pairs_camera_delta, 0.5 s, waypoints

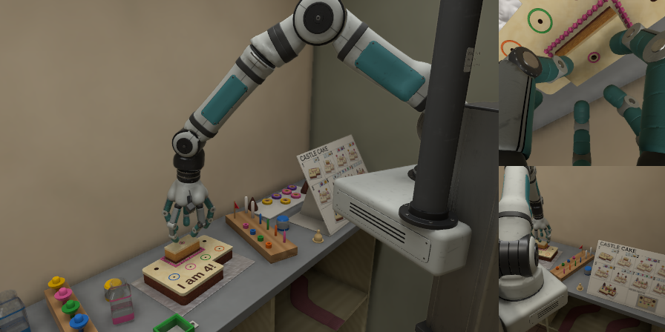R -170 169 982, -9 92 39, -74 -32 59, 44, tips 0 -27 147, 51 -16 147, 19 26 147, -18 25 147, -51 -17 147. Camera 1441, -1 -95 -31

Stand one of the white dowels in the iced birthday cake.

position x=+71 y=-41 z=+83 rotation rx=-2.2 ry=+12.2 rz=+2.4 grip=-13 thumb thumb_x=+0 thumb_y=+3 thumb_z=+0 index index_x=-21 index_y=+7 index_z=+0 middle middle_x=-5 middle_y=-8 middle_z=+0 ring ring_x=+5 ring_y=-6 ring_z=+0 little little_x=+21 little_y=+7 little_z=+0
